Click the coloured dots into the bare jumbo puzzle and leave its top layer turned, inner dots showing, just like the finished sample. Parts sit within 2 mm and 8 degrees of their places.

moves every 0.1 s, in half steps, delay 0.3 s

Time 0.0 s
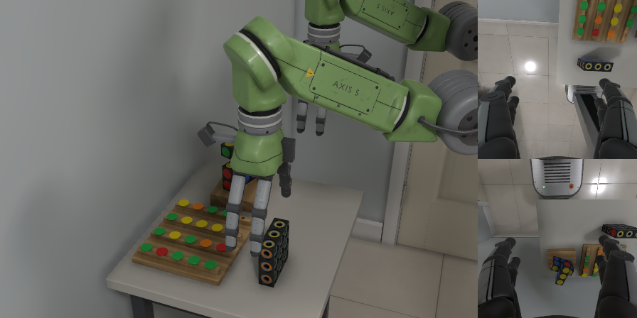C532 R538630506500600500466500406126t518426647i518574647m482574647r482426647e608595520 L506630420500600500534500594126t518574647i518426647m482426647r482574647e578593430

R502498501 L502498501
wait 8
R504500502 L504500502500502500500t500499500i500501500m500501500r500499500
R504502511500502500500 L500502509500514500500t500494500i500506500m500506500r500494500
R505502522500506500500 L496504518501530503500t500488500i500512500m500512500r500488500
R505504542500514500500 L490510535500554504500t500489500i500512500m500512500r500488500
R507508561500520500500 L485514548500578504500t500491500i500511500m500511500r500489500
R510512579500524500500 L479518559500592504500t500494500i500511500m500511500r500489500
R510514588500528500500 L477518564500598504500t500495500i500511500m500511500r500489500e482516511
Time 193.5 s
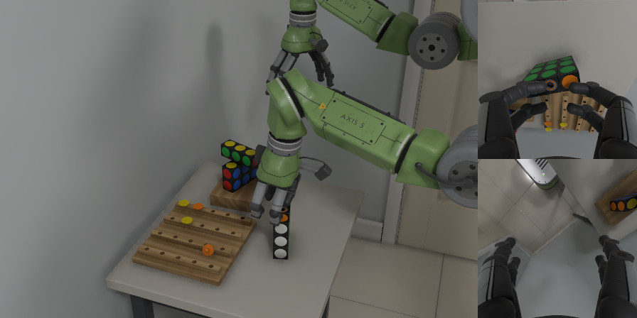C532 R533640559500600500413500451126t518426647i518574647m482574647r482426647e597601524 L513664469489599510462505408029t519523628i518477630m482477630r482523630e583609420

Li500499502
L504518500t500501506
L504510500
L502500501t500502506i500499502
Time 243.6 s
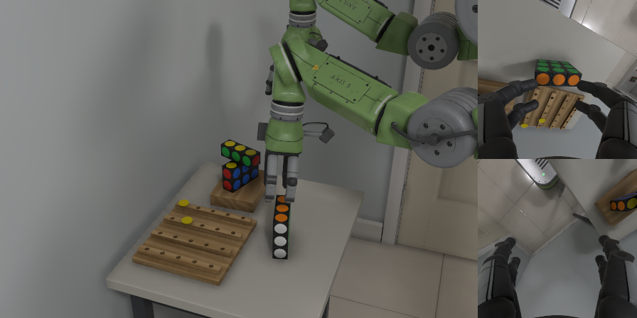C532 R533640559500600500413500451126t518426647i518574647m482574647r482426647e597601523 L515656473490597480492479403056t518536636i518463637m482463637r482537637e574599429

L507498510473578468500
L507498508472576465500
L507502508473576463500
L507506508475572460500
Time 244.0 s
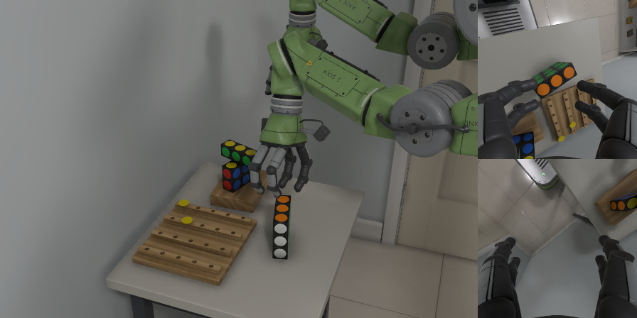C532 R533640559500600500413500451126t518426647i518574647m482574647r482426647e597601523 L516656475492593465436468430057t518536636i518463637m482463637r482537637e570598436

L506518507476564460500e483496536
L504530506480552467500e485496533
L505536503488534479500e490504522
L504534500494518489500
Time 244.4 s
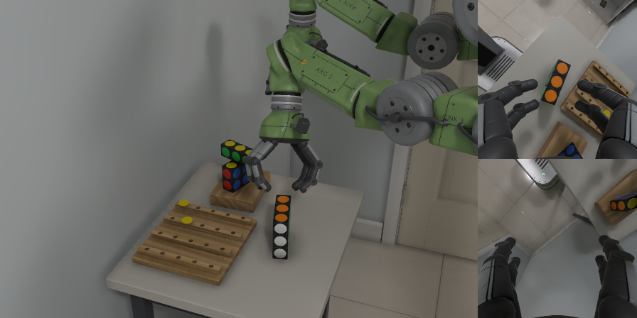C532 R533640559500600500413500451126t518426647i518574647m482574647r482426647e597601523 L518657476494587451403482481057t518537637i518463637m482463637r482537637e566598444

L503524499
L501512498
L501506498502500501500
hold
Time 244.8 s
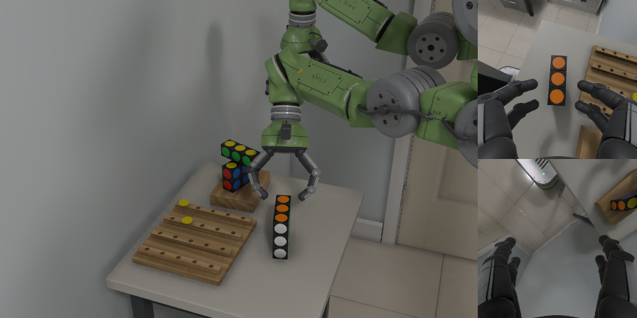C532 R533640559500600500413500451126t518426647i518574647m482574647r482426647e597601523 L518663477495583444400500509057t518537637i518463637m482463637r482537637e564599449

hold
hold
L502506492500502500500t500498497i500503496m500503496r500497496
L502516486500504500500t500495494i500505494m500505494r500495494
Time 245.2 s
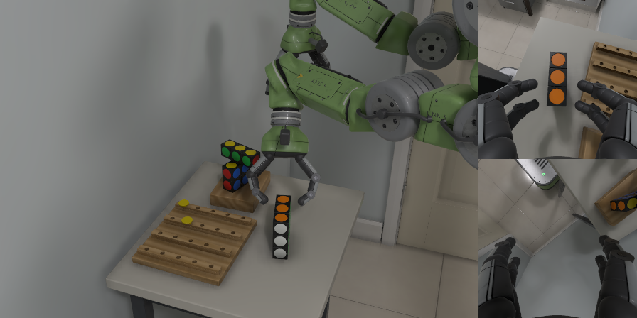C532 R533640559500600500413500451126t518426647i518574647m482574647r482426647e597601523 L518665477494583444400500510057t518537637i518463637m482463637r482537637e564600449

L499528478500504500500t500495494i500505494m500505494r500495494
L497536472i500504497m500505497r500495497
L498540471i500504499m500504499r500496499
L498536475
L500526480t500498500m500502500r500498500
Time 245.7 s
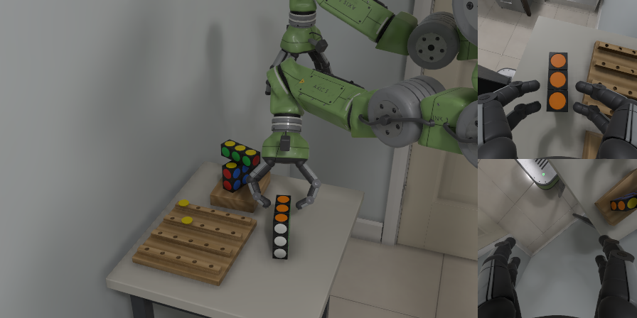C532 R533640559500600500413500451126t518426647i518574647m482574647r482426647e597601523 L518669475493583444401500512048t518532632i518468632m482468632r482532632e565602447

L500516487t500497500
Lt500497500
hold
L501500498
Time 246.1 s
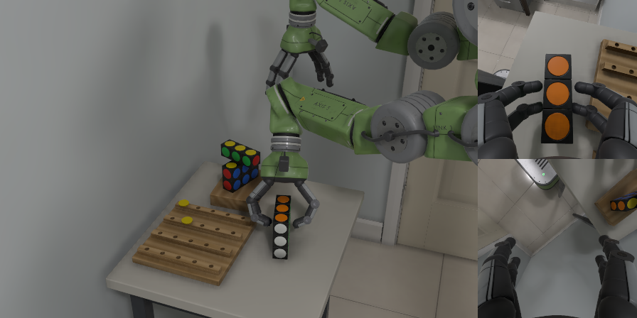C532 R533640559500600500413500451126t518426647i518574647m482574647r482426647e597601523 L517676470494583444401500512043t518531631i518472631m482471631r482529631e566607444

hold
Lt500498500i500503500m500503500r500497500
Lt500492500i500509500m500505500r500495500
L502500496t500490500i500505500m500505500r500495500
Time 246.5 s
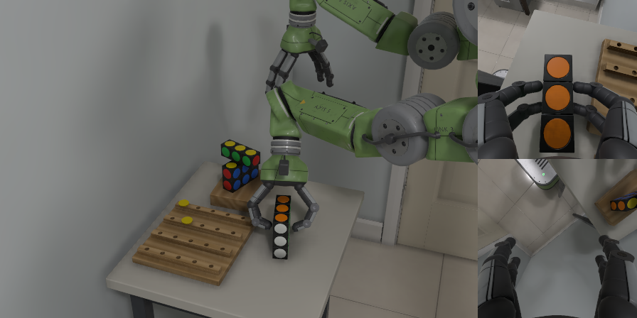C532 R533640559500600500413500451126t518426647i518574647m482574647r482426647e597601523 L517677469493583444401500512040t518528631i518472631m482472631r482528631e566607444

Lt500497500i500505500m500505500r500495500
Lt500505500i500504500m500505500r500495500
Lt500504500i500501500m500501500r500499500
Lt500499498i500506497m500505497r500495497
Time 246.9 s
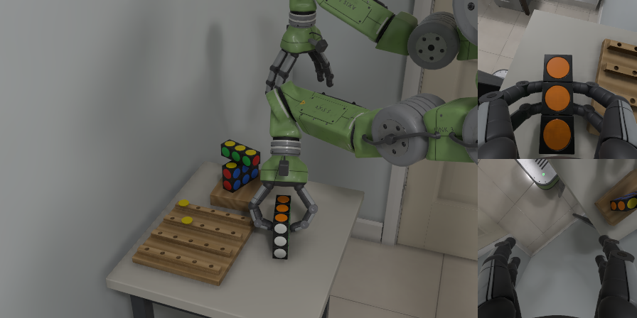C532 R533640559500600500413500451126t518426647i518574647m482574647r482426647e597601523 L517677469493583444401500512028t518522631i518478631m482476631r482524631e566608443

L501490498503500499500t500493496i500511494m500510494r500489494
L499480497505502498500t500491496i500514493m500514493r500486493
L494468493513502491500i500512494
L490466489524504482500i500511495m500512495
